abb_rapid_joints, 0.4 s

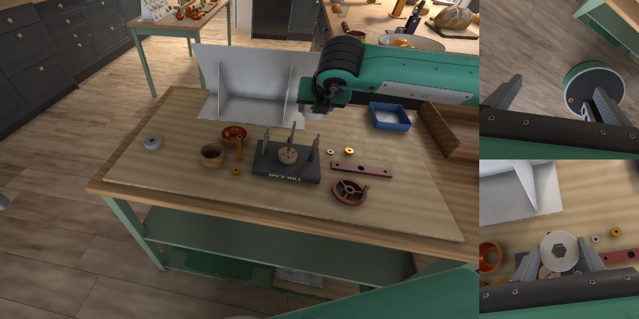R joints 107 60 -99 120 -115 86 84, 595 -323 192, 53 -23 -82, -40 -92 0, 57. L joints 97 81 -81 121 100 -104 42, 436 419 191, 0 0 -100, 0 -100 0, 110. Torso joints 537. Base. Camera 133 -16 529, 68 -15 -72, -21 -98 0
T_ROB_R: MoveAbsJ [106.9,59.9,-99.2,120.4,-114.9,86.4,84.2], vmax, fine, tool0;
T_ROB_R: g_MoveTo 57.1;
T_ROB_L: MoveAbsJ [97.4,81.0,-80.6,121.3,99.8,-103.5,41.5], vmax, fine, tool0;
T_ROB_L: g_MoveTo 110.0;
Set_torso [537.4];
Set_base [0.0,0.0,0.0];

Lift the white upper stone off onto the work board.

T_ROB_R: MoveAbsJ [100.7,66.0,-102.9,114.1,-121.6,75.2,76.9], vmax, fine, tool0;
T_ROB_R: g_MoveTo 47.1;
Set_base [0.1,0.1,0.0];
